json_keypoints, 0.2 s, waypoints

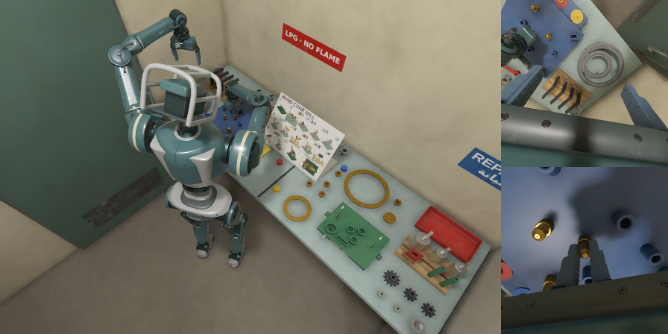R 547 15 921, 0 0 -100, 78 -63 0, 15. L 502 221 1286, 0 0 -100, 0 100 0, 110. Base. Camera -579 -440 2153, 53 17 -83, 28 -96 -2
{"right": {"points": [546.6, 14.9, 1040.8, 533.0, 25.5, 920.7, 560.2, 3.6, 920.8]}, "left": {"points": [502.0, 220.6, 1406.0, 502.2, 285.6, 1286.0, 502.3, 155.6, 1285.9]}, "base": [0.0, 0.0, 0.000]}

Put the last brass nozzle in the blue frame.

{"right": {"points": [546.2, 14.0, 1037.8, 540.4, 27.7, 917.8, 551.6, -0.2, 917.8]}, "left": {"points": [502.7, 220.6, 1405.6, 502.7, 285.7, 1285.6, 502.8, 155.7, 1285.5]}, "base": [-0.2, 0.1, 0.000]}
